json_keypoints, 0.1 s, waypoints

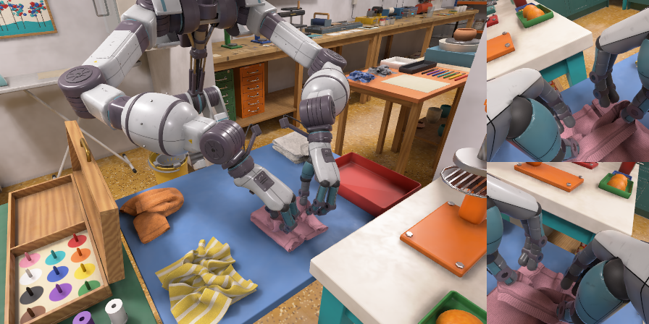R 854 -238 66, -10 28 -96, 99 15 -6, 20, tips 21 38 153, 30 78 154, 6 78 155. L 857 -141 62, -11 -27 -96, -99 16 6, 19, tips 21 -38 154, 30 -78 154, 6 -78 155. Base. Camera 1302 -621 585, -73 46 -51, 55 83 -5
{"right": {"points": [866.1, -271.0, 180.6, 834.5, -240.6, 67.1, 874.2, -234.6, 64.7], "thumb": [21.0, 37.5, 153.5], "index": [29.7, 78.1, 154.4], "middle": [5.9, 78.2, 154.6]}, "left": {"points": [869.4, -108.7, 177.0, 837.2, -138.3, 63.5, 876.1, -144.5, 61.0], "thumb": [21.4, -38.2, 153.5], "index": [30.0, -77.7, 154.4], "middle": [6.0, -78.3, 154.5]}, "base": [0.0, 0.0, 0.000]}

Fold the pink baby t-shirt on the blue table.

{"right": {"points": [853.5, -271.4, 184.0, 826.7, -240.8, 68.9, 872.0, -235.0, 68.9], "thumb": [20.9, 35.3, 153.5], "index": [29.7, 80.3, 154.3], "middle": [5.9, 80.4, 154.6]}, "left": {"points": [856.3, -109.4, 181.4, 829.1, -138.8, 66.1, 873.3, -145.2, 66.0], "thumb": [21.4, -35.8, 153.6], "index": [30.0, -80.0, 154.5], "middle": [6.0, -80.4, 154.4]}, "base": [-0.1, 0.0, 0.001]}
